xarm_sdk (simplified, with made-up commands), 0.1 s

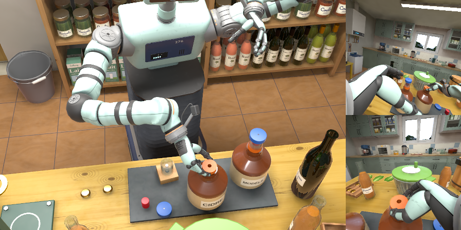R 698 -29 174, 26 68 -69, 94 -35 0, 21, tips 18 16 104, 13 62 105, 5 38 53. L 418 165 344, 47 -74 -49, -88 -46 -15, 81, tips 13 10 103, 18 -89 104, 3 -89 105. Base. Camera 1214 -261 1085, -61 16 -77, 26 97 -1
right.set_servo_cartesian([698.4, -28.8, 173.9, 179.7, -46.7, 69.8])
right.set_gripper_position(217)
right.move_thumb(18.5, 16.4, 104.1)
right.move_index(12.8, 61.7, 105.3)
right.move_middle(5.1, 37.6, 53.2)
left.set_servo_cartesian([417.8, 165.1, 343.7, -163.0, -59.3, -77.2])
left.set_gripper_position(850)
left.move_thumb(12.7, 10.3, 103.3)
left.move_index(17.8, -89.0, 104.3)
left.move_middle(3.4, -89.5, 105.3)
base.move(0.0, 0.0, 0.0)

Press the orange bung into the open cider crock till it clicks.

right.set_servo_cartesian([700.0, -27.5, 171.5, 180.9, -46.0, 68.8])
right.set_gripper_position(211)
right.move_thumb(19.5, 16.3, 104.1)
right.move_index(13.4, 63.2, 105.3)
right.move_middle(5.1, 37.6, 53.1)
left.set_servo_cartesian([418.7, 165.1, 343.8, -162.8, -59.3, -77.4])
base.move(0.2, 0.0, 0.0)
